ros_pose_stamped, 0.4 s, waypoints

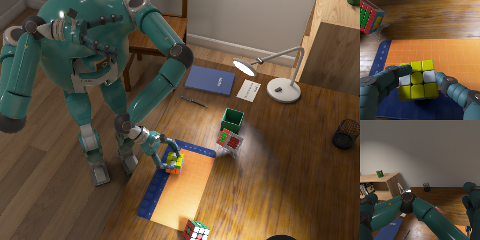R 393 48 497, 43 90 -9, 89 -43 -12, 126, tips 0 -75 146, 12 74 147, -12 74 147. L 615 138 70, 42 57 -70, 72 -69 -13, 41, tips 0 30 145, 12 -19 144, -12 -36 147. Camera 1262 -156 1136, -58 28 -76, 43 90 1
right_pose: {position: {x: 0.3934, y: 0.0480, z: 0.4971}, orientation: {x: -0.646, y: -0.357, z: -0.547, w: 0.394}}
right_gripper: {position: 0.1261}
right_thumb: {thumb_x: 0.0000, thumb_y: -0.0749, thumb_z: 0.1456}
right_index: {index_x: 0.0115, index_y: 0.0736, index_z: 0.1467}
right_middle: {middle_x: -0.0115, middle_y: 0.0736, middle_z: 0.1467}
left_pose: {position: {x: 0.6148, y: 0.1383, z: 0.0700}, orientation: {x: -0.857, y: -0.340, z: -0.328, w: 0.205}}
left_gripper: {position: 0.0409}
left_thumb: {thumb_x: 0.0000, thumb_y: 0.0302, thumb_z: 0.1451}
left_index: {index_x: 0.0115, index_y: -0.0195, index_z: 0.1440}
left_middle: {middle_x: -0.0115, middle_y: -0.0361, middle_z: 0.1471}

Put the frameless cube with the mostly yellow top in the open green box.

right_pose: {position: {x: 0.3932, y: 0.0481, z: 0.4971}, orientation: {x: -0.646, y: -0.357, z: -0.547, w: 0.394}}
left_pose: {position: {x: 0.5874, y: 0.1862, z: 0.1029}, orientation: {x: -0.865, y: -0.319, z: -0.333, w: 0.197}}
left_gripper: {position: 0.0250}
left_thumb: {thumb_x: 0.0000, thumb_y: 0.0154, thumb_z: 0.1414}
left_index: {index_x: 0.0115, index_y: -0.0170, index_z: 0.1435}
left_middle: {middle_x: -0.0115, middle_y: -0.0154, middle_z: 0.1426}
